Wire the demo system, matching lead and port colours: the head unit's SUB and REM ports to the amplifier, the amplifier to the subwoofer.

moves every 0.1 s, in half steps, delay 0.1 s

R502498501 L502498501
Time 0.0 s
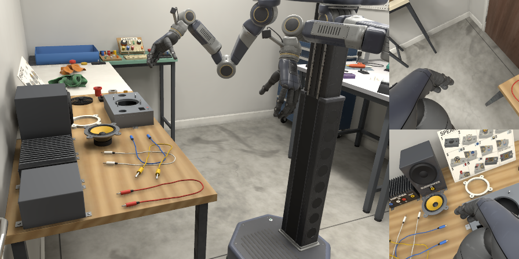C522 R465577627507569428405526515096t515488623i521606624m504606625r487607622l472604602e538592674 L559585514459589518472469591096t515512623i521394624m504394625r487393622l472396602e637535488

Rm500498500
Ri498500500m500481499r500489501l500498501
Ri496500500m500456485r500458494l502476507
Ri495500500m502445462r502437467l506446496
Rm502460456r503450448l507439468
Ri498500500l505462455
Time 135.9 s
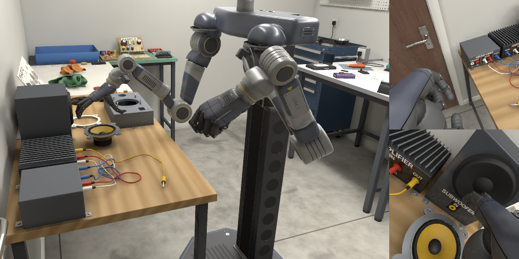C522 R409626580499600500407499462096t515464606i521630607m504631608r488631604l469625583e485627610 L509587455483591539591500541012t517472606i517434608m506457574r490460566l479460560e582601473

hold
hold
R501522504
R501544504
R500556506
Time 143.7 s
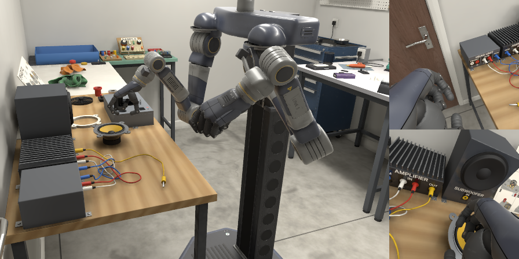C522 R436619566500597476400499497022t517520607i517571607m506543574r490540566l479539560e498631612 L509587455483591539591500541012t517472606i517434608m506457574r490460566l479460560e582601473

R532518474481526501500t500499500
R518514488487516501500t500499500
Rt500503500
R499500502498502499500t500501500i500498500l500500499
Rt500504499i501495499m500500498r500500498l500500498
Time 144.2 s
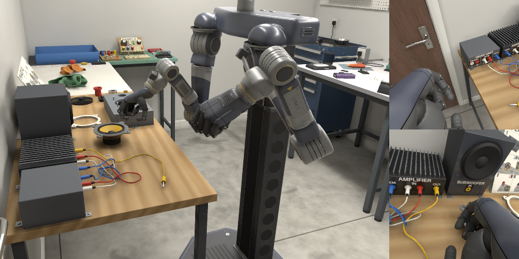C522 R443622558494593465401499515016t517524607i517568607m506543574r490540566l479539560e504632616 L509587456483591539591500541012t517472606i517434608m506457574r490460566l479460560e581601473

Rt500501500i500499500m500501500r500499500l500500499
Rt500501500i500501500r500500501 B500501501
Rr500500501 B497508508
R501498502 B493521522
Rl501500501 B488535536
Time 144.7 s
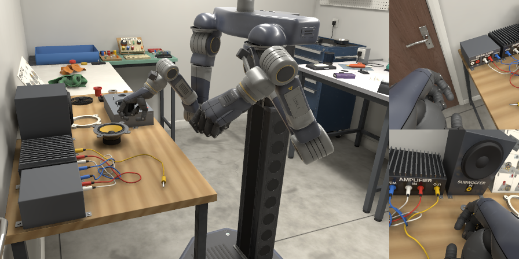C522 R443622557494593464401500514013t517527606i517567608m506544574r490540566l478539559e504632614 L510587455483591538591500542012t517472606i517434608m506457574r490460566l479460560e583601472

B484544546
B482548549
B482547548
B485539541
B490527529
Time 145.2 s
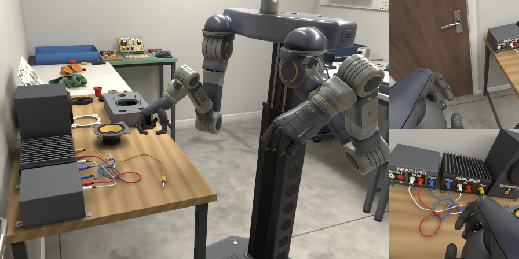C522 R468622522500593464400499498014t517527606i517567608m506544574r490540566l479539560e518632590 L551587432476590535583500556012t517472606i517434608m506457574r490460566l479460560e619601463

B496512513
hold
hold
hold
L508500498
